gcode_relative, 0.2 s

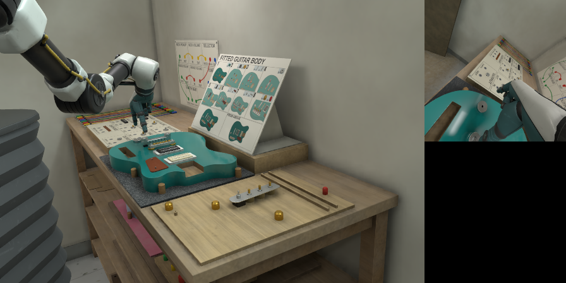R 646 -115 949, 0 0 -100, 77 64 0, 71, tips 15 -12 123, 15 104 124, 6 44 74, -10 40 66, -21 39 60. Base. Camera -537 -668 1272, 93 23 -30, 22 -97 -7

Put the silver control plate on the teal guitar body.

G91 G1 X0.0 Y0.0 Z0.0 A0.0 B0.0 C0.0 S70.9
M100 (base) 0.0 2.0 -4.3
